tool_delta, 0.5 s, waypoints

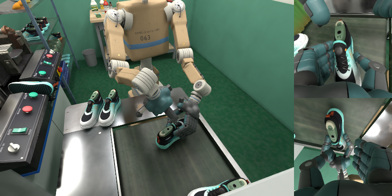R 86 562 485, 39 90 20, -53 4 84, 73, tips 0 -51 180, 43 48 183, 14 48 183, -14 48 183, -43 48 183. L 139 685 473, -56 62 -55, -58 18 79, 58, tips 0 47 180, 43 -37 183, 14 -37 183, -14 -37 183, -43 -37 183. Camera 747, -2 69 73, 100 3 0

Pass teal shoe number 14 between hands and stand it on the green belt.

R499500500501500500501t500500500i500500500m500500500r500500500l500500500 L490503520501500500485t500477496i500510498m500511497r500510498l500510498
